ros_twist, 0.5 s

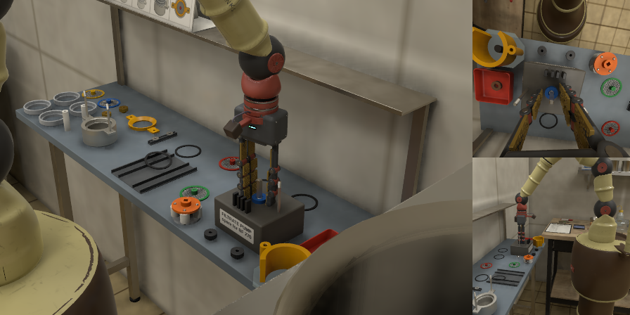R 501 -222 91, 0 0 -100, 17 99 0, 40. Camera -467 -687 748, 78 41 -48, 47 -88 0

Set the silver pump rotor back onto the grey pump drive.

twist: {linear: {x: -0.003, y: 0.012, z: 0.114}, angular: {x: 0.00, y: 0.00, z: -0.04}}
gripper: {position: 0.040}
